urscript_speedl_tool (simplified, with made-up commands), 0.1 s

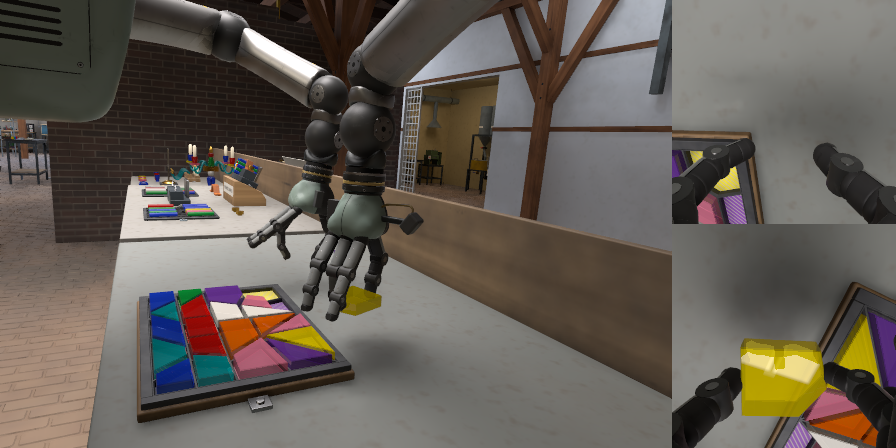R 40 216 595, -1 100 -3, -62 -3 -79, 55, tips 0 -38 145, 23 84 143, 0 35 147, -23 79 144. L -58 225 838, -15 99 -8, 95 17 28, 42, tips 0 31 145, 23 -100 132, 0 -29 147, -23 -102 130. Base. Camera 298, 1 19 98, 100 -5 0

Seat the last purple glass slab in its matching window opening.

right: speedl(in_tool([-0.247, -0.068, 0.000, -0.01, 0.10, -1.46]), a=5)
right: rq_move(173)
right: set_thumb([0.000, 0.000, 0.000])
right: set_index([0.000, 0.000, 0.000])
right: set_middle([0.000, 0.000, 0.000])
right: set_ring([0.000, 0.000, 0.000])
left: speedl(in_tool([0.231, 0.187, -0.026, -0.16, 0.02, -0.12]), a=5)
left: rq_move(169)
left: set_thumb([0.000, 0.000, 0.000])
left: set_index([0.000, 0.011, 0.015])
left: set_middle([0.000, 0.000, 0.000])
left: set_ring([0.000, 0.000, 0.000])
set_base([0.000, 0.000, 0.00])
